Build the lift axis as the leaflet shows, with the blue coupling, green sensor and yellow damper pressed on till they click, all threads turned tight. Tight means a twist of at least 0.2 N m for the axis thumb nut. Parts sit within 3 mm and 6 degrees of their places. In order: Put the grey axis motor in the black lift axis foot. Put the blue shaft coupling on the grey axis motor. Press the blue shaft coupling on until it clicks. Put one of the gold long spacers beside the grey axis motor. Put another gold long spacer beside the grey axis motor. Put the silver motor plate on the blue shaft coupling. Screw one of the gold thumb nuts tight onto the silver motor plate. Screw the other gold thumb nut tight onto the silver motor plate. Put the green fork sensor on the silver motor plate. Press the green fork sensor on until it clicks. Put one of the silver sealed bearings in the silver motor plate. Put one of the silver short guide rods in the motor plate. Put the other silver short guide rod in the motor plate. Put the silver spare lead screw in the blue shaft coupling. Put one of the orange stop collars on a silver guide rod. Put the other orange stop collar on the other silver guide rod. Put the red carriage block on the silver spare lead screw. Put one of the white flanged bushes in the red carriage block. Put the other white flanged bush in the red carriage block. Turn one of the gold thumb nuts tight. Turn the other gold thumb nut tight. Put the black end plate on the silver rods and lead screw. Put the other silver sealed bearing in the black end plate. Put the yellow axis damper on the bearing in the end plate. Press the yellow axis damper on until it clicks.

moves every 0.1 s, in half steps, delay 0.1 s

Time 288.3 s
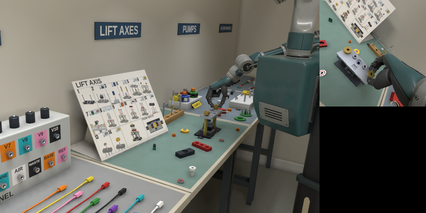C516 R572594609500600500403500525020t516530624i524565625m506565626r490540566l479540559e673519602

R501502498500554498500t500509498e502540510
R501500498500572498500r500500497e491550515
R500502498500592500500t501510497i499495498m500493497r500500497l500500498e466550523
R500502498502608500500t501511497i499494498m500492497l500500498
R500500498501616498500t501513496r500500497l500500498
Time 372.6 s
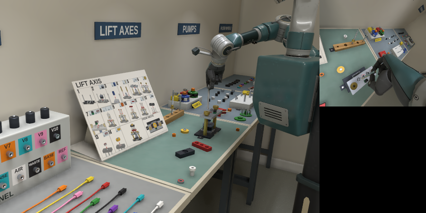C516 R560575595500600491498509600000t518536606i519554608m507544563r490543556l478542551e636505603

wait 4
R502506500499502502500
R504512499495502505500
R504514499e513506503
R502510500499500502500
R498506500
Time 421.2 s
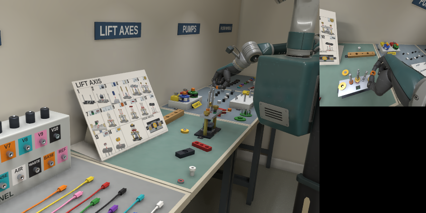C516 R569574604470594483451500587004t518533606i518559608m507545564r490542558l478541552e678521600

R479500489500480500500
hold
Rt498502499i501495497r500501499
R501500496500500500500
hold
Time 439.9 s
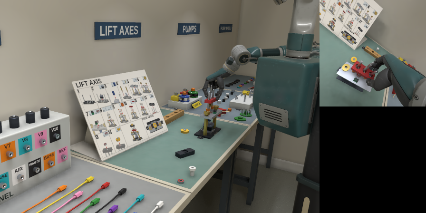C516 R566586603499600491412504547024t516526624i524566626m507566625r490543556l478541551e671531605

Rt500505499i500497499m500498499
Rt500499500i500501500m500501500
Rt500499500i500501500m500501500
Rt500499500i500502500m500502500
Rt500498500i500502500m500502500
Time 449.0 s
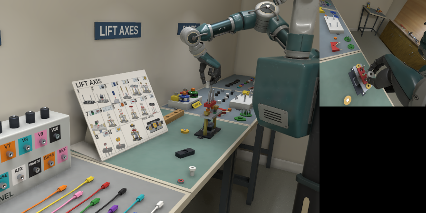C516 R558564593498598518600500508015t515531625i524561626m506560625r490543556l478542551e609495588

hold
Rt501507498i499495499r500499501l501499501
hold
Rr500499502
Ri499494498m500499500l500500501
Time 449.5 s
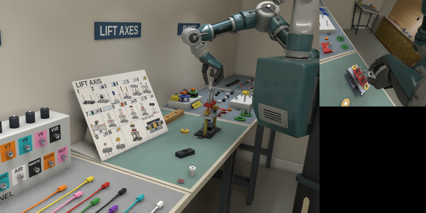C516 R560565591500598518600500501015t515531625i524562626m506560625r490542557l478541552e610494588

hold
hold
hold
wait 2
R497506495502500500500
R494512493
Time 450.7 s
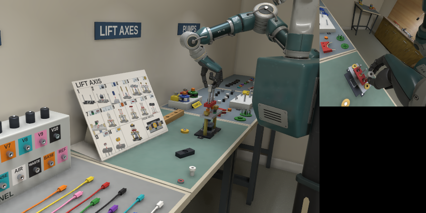C516 R559568591501598518600499501015t514531624i523561626m506561625r490542558l478541553e608496589

hold
hold
hold
hold
hold
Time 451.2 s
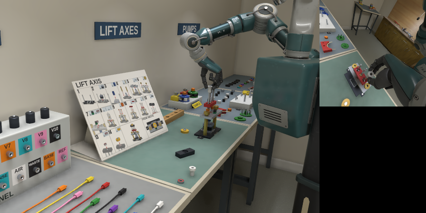C516 R559569591501598518600499501015t514531624i523561626m506561625r490542558l478541553e608496589

R500522498
R500544498502500501500
R500556498
R499550496
R501536496
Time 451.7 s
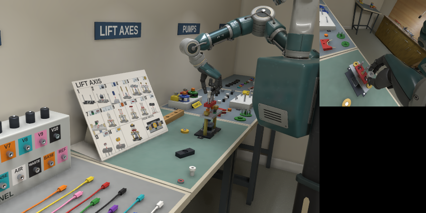C516 R559576591500598519600499502015t514531624i523561626m506561625r490542558l478541553e607500590

R501522496
R501514496
R500512498
R500508498
hold
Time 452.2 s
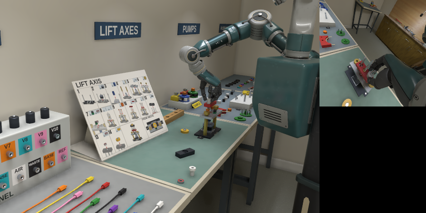C516 R559583591500598519600499502015t514531624i523561626m506561625r490542558l478541553e605503591

hold
hold
hold
R499502496
R499506496
R499510496
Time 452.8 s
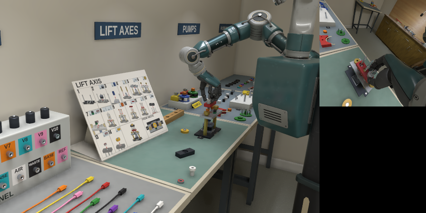C516 R559583591500598519600499502015t514531624i523561626m506561625r490542558l478541553e605503592

R499510496t501505499i500496499
Rt500502500i500499500m500499500
R500502498t500499500i500501500m500501500
Rt500499500i499501500m500502500
Rt500498500i500502500m500503500
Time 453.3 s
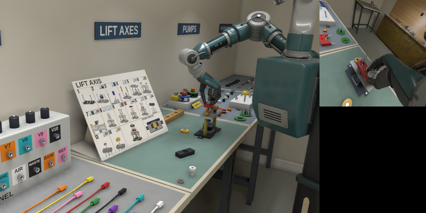C516 R559585591500598519600499502016t514530625i524562626m506561625r490542558l478541553e604504592

Rt500498500i500503500m500503500
Rt500495499i500506499m500507500r500500501l500500501
Rt501496500i500506500m500508500r500499504l500500502
Rt501497500i500504500m500508500r500499505l501498505
Rm500502500
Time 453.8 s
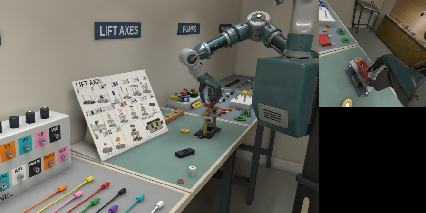C516 R559585591500598519600499502027t514525624i524568625m506568625r490542560l478541554e604504592

Rr500499503l500499502
Rm500498500r500500502l500500502
Rr500500502
Rr500500502
hold
R499498496
R501490496
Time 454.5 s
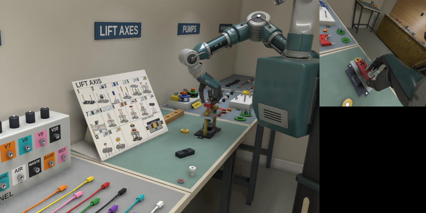C516 R559585591500598519600499502030t515524625i524569626m506569625r490541566l478539559e604504592

R501478496500502498500
R501460498e506480490
R500446498500500500500e509472487
R499440496
R498444492500496500500t500498500i500502500m500502500
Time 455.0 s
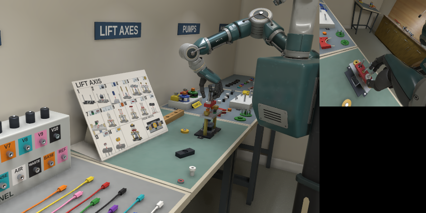C516 R560578591501598519600499501030t515524625i524569626m506569625r490540566l478539559e606500590

R491466473500474500500
R486492450500448500500
R482516434500434500500
R481526432500432500500
R482534434500432500500e477496483
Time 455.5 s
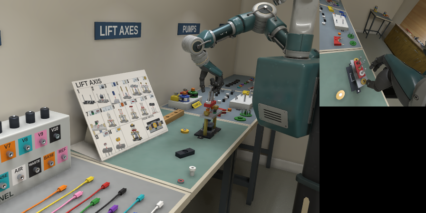C516 R557572583495598518595499531034t515522625i524571626m506571625r490540566l478539559e606496587

R484536436500432500500e477496483
R484534436500432500500e478500485
R482534436498432500500e477506489
R483534438498432500500e477508489
R483534438498432500500e477508489
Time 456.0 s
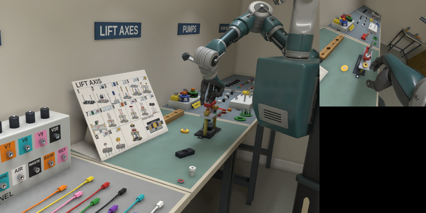C516 R552581566486598512560499580034t515522625i524571626m506571625r490540566l478539559e600495582

R483534438498432500500e478514493
R482534436500432500500e475538508
R483536438500432500500e475560523
R481534441498436500500e479576534
R486528450498446500500e484570529
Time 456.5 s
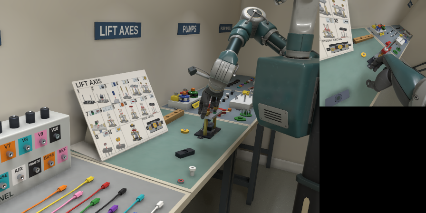C516 R547590550482598502503499600034t515522625i524571626m506571625r490540566l478539559e593503583

R489520462500460500500e490546517
R495510479500480502500
hold
R501500498500500500500
hold
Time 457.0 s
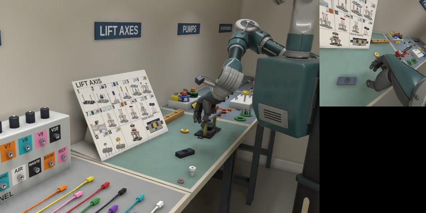C516 R545594542482598496474499596034t515522625i524571626m506571625r490540566l478539559e590512586

hold
B499501500
B494506500
B483517500
B471528500
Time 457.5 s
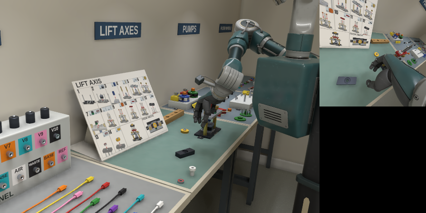C516 R545594542483598496474500596034t515522625i524571626m506571625r490540566l478539559e590512585

B462537500
R497498488 B459540500
R500500498500500500500 B461539500
B468532500
B479521500
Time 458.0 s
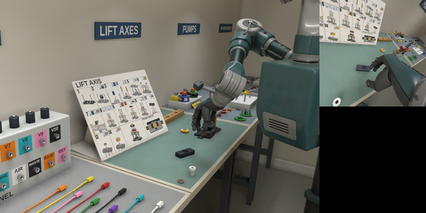C516 R540594515483598496474499596034t515522625i524571626m506571625r490540566l478539559e586512560

hold
hold
hold
hold
hold
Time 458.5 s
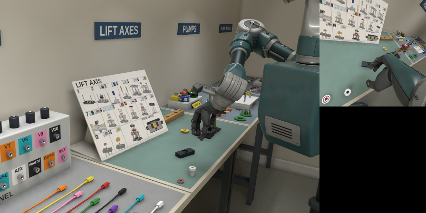C516 R539595510483598496474500596034t515522625i524571626m506571625r490540566l478539559e585512554

hold
hold
hold
hold
R497508488500488500500t500501500i500499500m500499500e498522509
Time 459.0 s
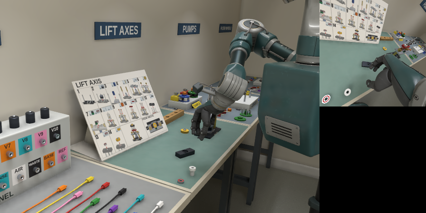C516 R539594509483598496474499596034t515522625i524571626m506571625r490540566l478539559e585512553

R494518475500476500500i500500499m501500500e494546516
R490532459500460500500e491566521
R488540451500450500500i500501500e489566515
R487544446500444500500t500499500e491568513
R485542446500444500500m499500500e494560510
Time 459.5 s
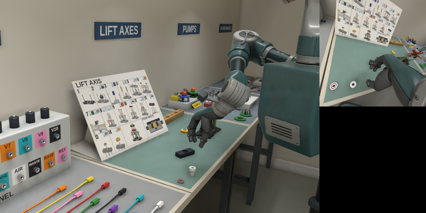C516 R537600502485598492450500587033t515523625i524571625m507571625r490540566l478539559e583524556

R489534453498454500500e500554510
R492524467498466500500e507550513
R496514483500482500500e507532513
hold
hold
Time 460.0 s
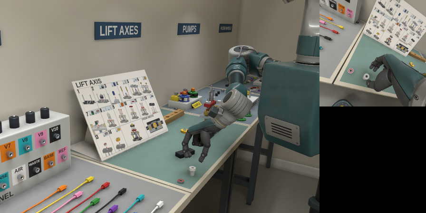C516 R535608492489599487423500564034t515522625i524572626m506571625r490540566l478539559e582537558

hold
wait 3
R502500500500500500500
hold
hold
hold
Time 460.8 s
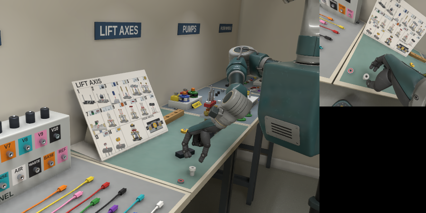C516 R535608493489598487423500564034t515522625i524572626m506571625r490540566l478539559e583537559

R500518498
R501534498
R501540496
R498536492
R496526493e502548501
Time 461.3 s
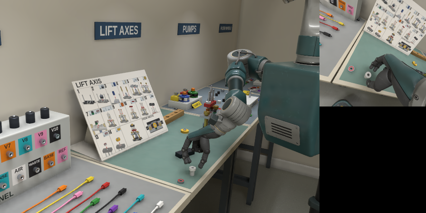C516 R535614493489598486423500564034t515522625i524572626m506571625r490540566l478539559e582540558

R497516495e507548504
Re510532508
hold
R501500498
Rt500504500i500497500m500497500
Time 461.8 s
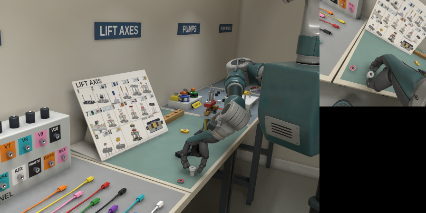C516 R534617492489598487423500564034t515522625i524572626m506571625r490540566l478539559e583548559

Rt500506500i500495500m500495500
Rt500506500i500495500
Rt500505500i500494500m500495500
Rt500505500i500494500m500495500
Rt500505500i500494500m500495500
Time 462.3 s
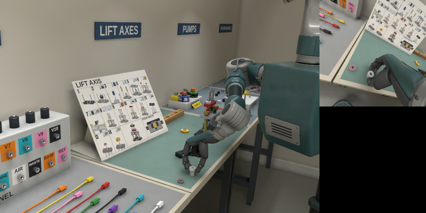C516 R535617492489598487423500564021t515529625i524565626m506565625r490540566l478539559e583548559

Rt500505500i500494500m500495500
Rt500500499i500499500m500495500
Rt501502499i500497499m501500500
Rt501508498i499496499m500499499r500500499
Rt501513497i499494498m500498498r500500497l501500498
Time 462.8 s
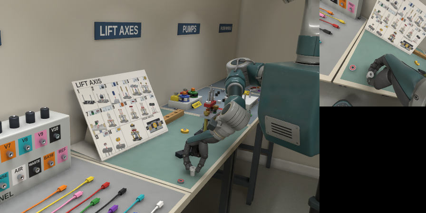C516 R535617492489598487423500564016t515530625i524561626m506561626r490540566l478539559e583548559

Rt501513497i499494498m500496498
Ri499493498m500495498r500500497l501500497
Rr500500497
Rt502511497l500500498
Ri498493498r500500497l500500498
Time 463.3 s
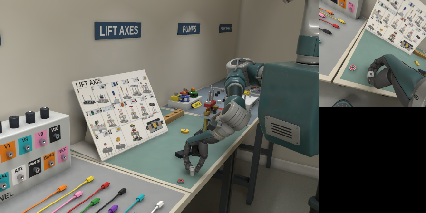C516 R535617492489598487423500564014t514532624i525561626m506561625r490540562l479540556e583548559

hold
Rr500500497l500501498
R500492498
R500480502t502510497m500496498r500501497l500501498
R507454527500506502500l500501498
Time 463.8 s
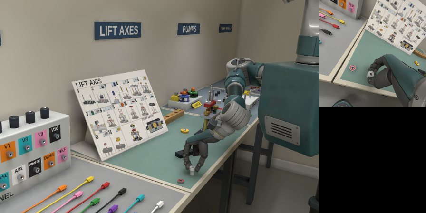C516 R534616492489598487423500564014t515532624i524562626m506561625r490540558l479540553e583548559

R511432555500512502500t502509498
R517424576500516500500i499494498r499501499l500501499
R518428584500518500500m500497499r499502499
R519432588500518500500
R519434588502518500500
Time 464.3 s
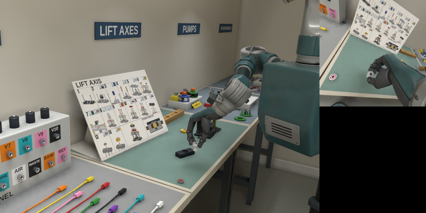C516 R538600509487598488431500572014t515531625i524561626m507561625r490542556l478542551e596536568

R520438590502520500500
R520440590500520500500
R522442591500520498500
R525444593500518500500
R525446593502518500500
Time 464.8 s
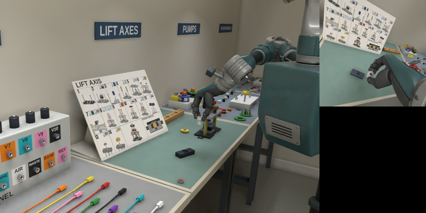C516 R544584533485598490445500583014t515531625i524561626m507561625r490543556l478542551e620526575

R527446592502518500500
R527448594500520500500
R529450594500520500500
R531452595502520500500e568490492
R531452595502518500500e566490490
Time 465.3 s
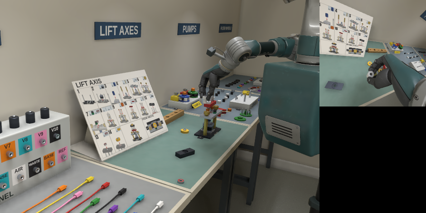C516 R552569561484598493461500592014t515531625i524561626m507561625r490543556l478542551e646522575

R531454595500518500500
R533458595500518500500
R534462597502520500500
R534468599502520500500
R534486599502520500500t501510497m499497499
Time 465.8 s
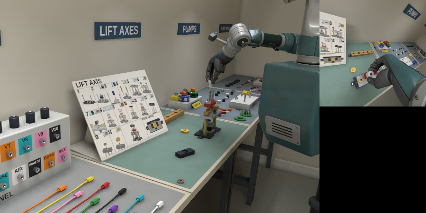C516 R560560584483598496475500597014t515531625i524561626m507561625r490543556l478542551e656522573

R533506593502518500500
R522530565502514500500
R512540534500512500500
R502530508
R500510498
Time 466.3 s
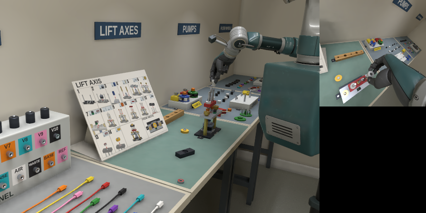C516 R566565602483598497488500599014t515532624i524562626m506561625r490543556l478542551e661526573

R499498496502500500500
hold
hold
R499500496
R499500494
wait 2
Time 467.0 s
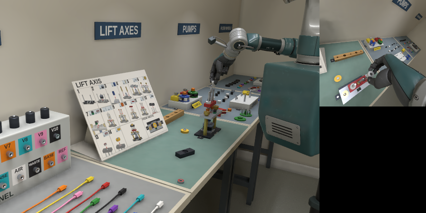C516 R566565602483598498489500599014t515532624i524562626m506561625r490543556l478542551e661526573

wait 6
R500502500500500502500
R502508501
R504512501500500502500
R502512500e508500498
R500510498
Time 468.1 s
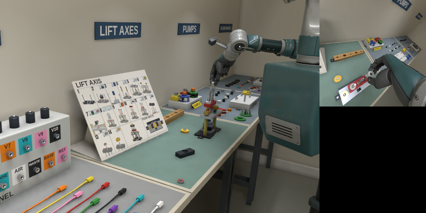C516 R567567603482598498488500599014t515532624i524562626m506561625r490543556l478542551e661527573

R499508496
Rt500509498
hold
hold
hold
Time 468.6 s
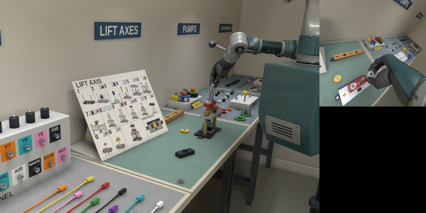C516 R567569603481598498488500599014t514532625i524561626m506561625r490543556l478542551e662527573

hold
hold
R500498498
hold
hold
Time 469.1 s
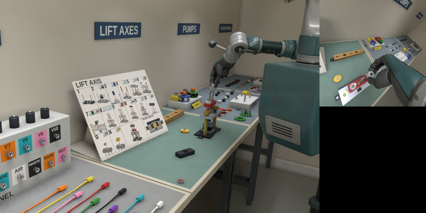C516 R567569603481598498488499599014t514532625i524561626m506561625r490543556l478542551e662527573

hold
R501520496
R501542496t502510497
R501554496
R499550496
